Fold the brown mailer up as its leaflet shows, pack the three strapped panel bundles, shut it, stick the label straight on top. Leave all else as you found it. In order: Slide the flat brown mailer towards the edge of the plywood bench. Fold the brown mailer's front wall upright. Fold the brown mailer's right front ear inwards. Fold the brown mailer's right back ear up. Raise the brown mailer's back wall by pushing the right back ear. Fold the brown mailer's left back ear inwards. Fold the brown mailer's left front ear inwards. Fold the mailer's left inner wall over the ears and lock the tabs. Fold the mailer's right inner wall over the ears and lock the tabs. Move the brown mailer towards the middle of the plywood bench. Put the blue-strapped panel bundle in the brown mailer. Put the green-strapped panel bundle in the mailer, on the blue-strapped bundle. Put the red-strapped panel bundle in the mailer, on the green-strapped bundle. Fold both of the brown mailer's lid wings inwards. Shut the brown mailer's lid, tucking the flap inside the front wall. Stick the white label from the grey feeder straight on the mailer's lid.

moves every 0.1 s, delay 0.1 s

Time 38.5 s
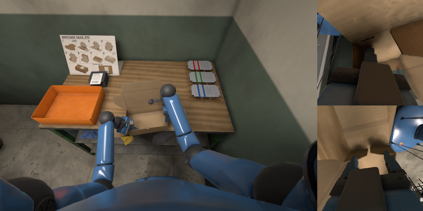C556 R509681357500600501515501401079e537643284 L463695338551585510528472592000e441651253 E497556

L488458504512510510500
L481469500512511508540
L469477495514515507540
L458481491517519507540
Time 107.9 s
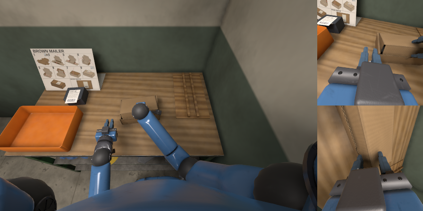C556 R473674357494587548488451587047e528645272 L429667339487534593599508511015e447643205 E497556

R501508490492500499500
R500515495
R500520498
R500519500
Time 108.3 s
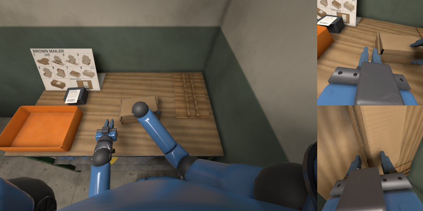C556 R473679355494591542488457590058e528645273 L429666339487534593599508511015e447643206 E497556

R500513501
R500508502
R500506501
R500506501
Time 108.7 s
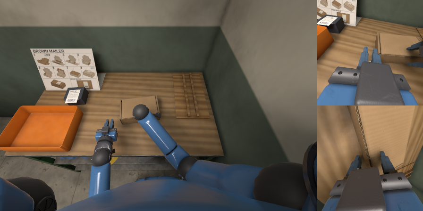C556 R473683355494591542488457590058e529645272 L429667339487534593599508511015e447643206 E497556

hold
hold
R500490500499500500472 L495500515494506505485
R500478500 L491500530489512510500
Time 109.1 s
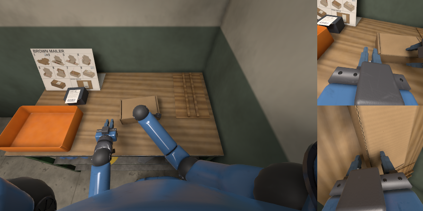C556 R473682355494591542488458590058e529645273 L428667342489537592599512507015e448644209 E497556

R500472501 L491499537488515512500
R499476502497504504500 L492499533489514512500
R498482504493510511500 L492498527490512511500
R498486506490513515500 L492498523491511510500
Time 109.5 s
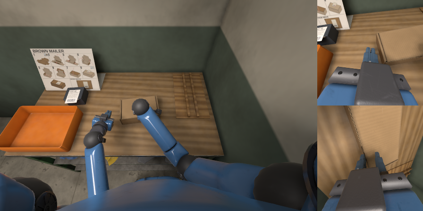C556 R473672356490592538498462592030e528644275 L425666356500551586595528484000e446650229 E497556

R498487506490514517500 L493498522491511509500
R498489508489516518500 L493496518491510509500
R497491511488516518500 L493495511492509508500
R495492513488516518500 L493494507492508507500
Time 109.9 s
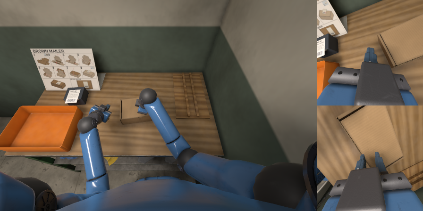C556 R472667360472592527527481594030e529642282 L421665363505562579586537465000e442651244 E497556

R495493512489517519500 L493494505493508507500
R494493515488518521500 L490490502490512511500
R493493520485521525500 L485482495483519517500
R492494524484523527500 L482476489479524521500
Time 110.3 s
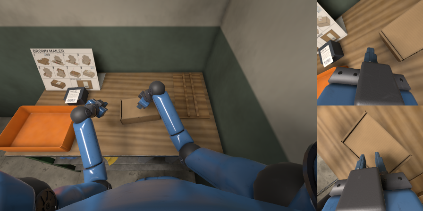C556 R469664367450584520555513583030e532640287 L417660364507575566569543443000e437650258 E497556

R492495525484523526500 L480474484478526523500
R492496525485522525500 L482476483481522520500
R492496524485521525500 L486481487486517516500
R492496523485521525500 L492488492492511510500
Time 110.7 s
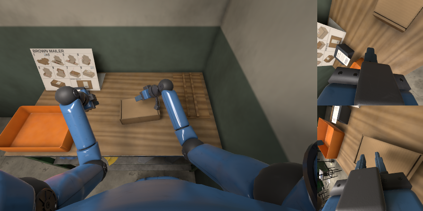C556 R466663378428565523565554554030e535639290 L409650357500591542533539414000e431645273 E497556

R492496523486522524500 L497495496
R492496523486522524500 L499499499499501501500
R491496522485521524500 L500500500
R493496520487519522500
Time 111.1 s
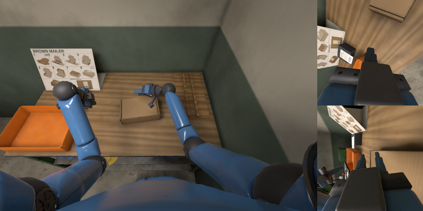C556 R462661388417543536551584518030e536639291 L408649357498592539527538412000e431645275 E497556

R495497515491515517500
R497498508494509510500
R498499502498504504500
hold
